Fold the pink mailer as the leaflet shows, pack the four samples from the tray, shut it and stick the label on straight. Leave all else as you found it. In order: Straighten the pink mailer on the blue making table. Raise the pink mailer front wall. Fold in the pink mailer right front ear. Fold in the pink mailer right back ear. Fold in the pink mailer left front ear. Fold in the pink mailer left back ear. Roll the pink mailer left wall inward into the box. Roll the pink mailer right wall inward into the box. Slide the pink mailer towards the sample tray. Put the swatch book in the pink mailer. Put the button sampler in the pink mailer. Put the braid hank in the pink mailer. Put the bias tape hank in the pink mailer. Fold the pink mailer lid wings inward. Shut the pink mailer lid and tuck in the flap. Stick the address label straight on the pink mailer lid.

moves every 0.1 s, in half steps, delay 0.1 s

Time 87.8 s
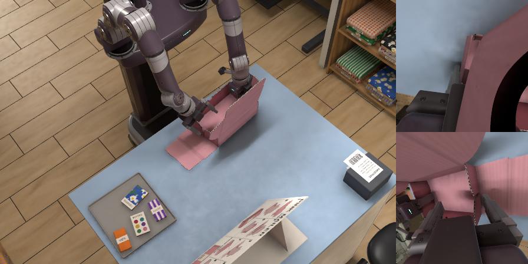C555 R484873518545589513435542437094e435764539 L519891553508600495428502431013e502772585

R500520500482496532464
R498524499483498530500
R498528496485498529497
R497528495487498528500
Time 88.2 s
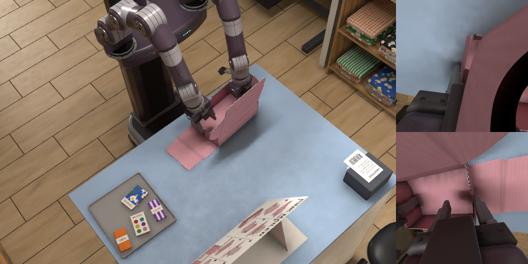C555 R484878518523597503429518432055e443763542 L519891553508600494428502431013e502772585

R494528495490500525494
R493528497491500518500
R494526498492500509497
R497524497495500503500
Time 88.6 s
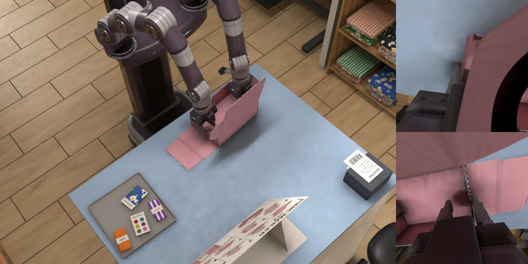C555 R483884517507600495428502430046e450768543 L519891553508600494428502431013e502772585

R497516500
R497506500
hold
hold
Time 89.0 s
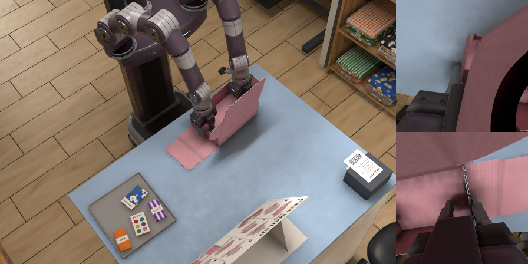C555 R483887517506600494428500430046e452771543 L519891553508600494428502431013e502772585

R499500502500500500497
R499500502500500500497
hold
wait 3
R500494500
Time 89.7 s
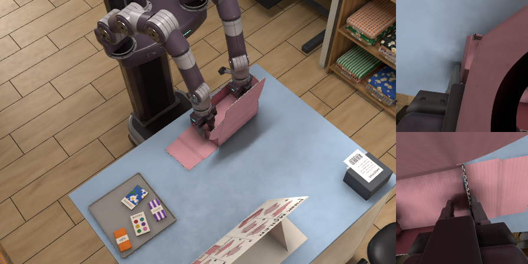C555 R482888517506600494428500430043e452771543 L519892553508600494428502431013e502772585

R500488500500500500493
R497488497497500503500
R494490495493500505487
R494492495493500505500
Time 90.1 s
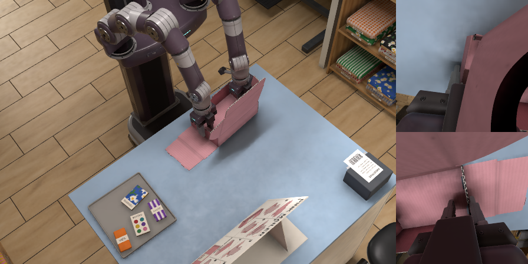C555 R482886516505600492428498430028e451770543 L519892553508600494428502431013e502772585

R495494496496500505494
R494496495
R491498492
hold
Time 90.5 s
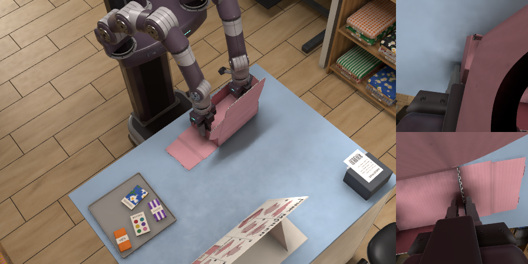C555 R481885515502599490428495430022e451769544 L519892553508600494428502431013e502772585

hold
hold
R500498500500500500478
hold
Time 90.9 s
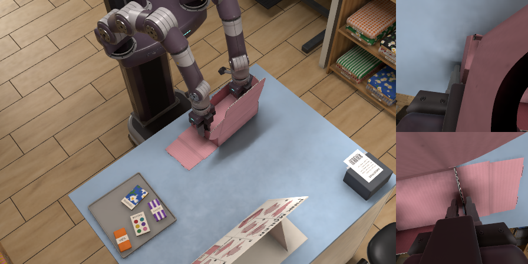C555 R480885514502599490428495430022e451769543 L519892553508600494428502431013e502772585

hold
hold
hold
hold
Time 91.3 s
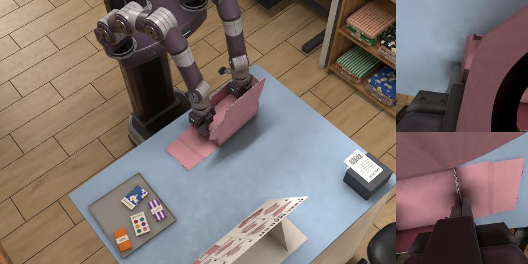C555 R480885514503600491428495430006e451769543 L519892553508600494428502431013e502772585

R499498502499502502520
R499488502
R497456500
R497422497497500500474
R495410496498500499500
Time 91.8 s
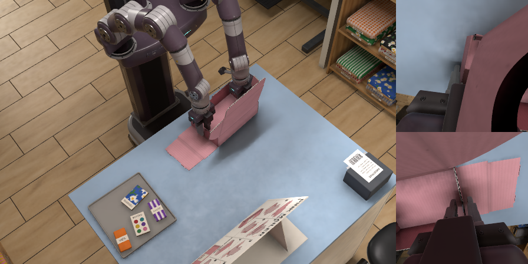C555 R480881514502599490428495431026e449766545 L519892553508600494428502431013e502772585

R489418491502500494500
R469450472508502481500
R447482455514502467500
R436496446514504460500
